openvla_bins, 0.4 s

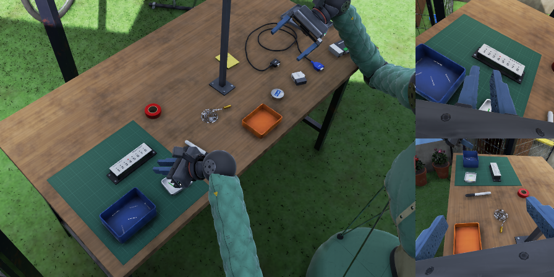R 254 -302 1303, -76 66 -1, -65 -74 17, 110. L -137 80 1168, -80 3 60, 39 -73 56, 17. Camera 1906, 1 -61 -80

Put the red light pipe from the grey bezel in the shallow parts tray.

128 128 128 128 128 128 255 81 104 178 133 109 132 38
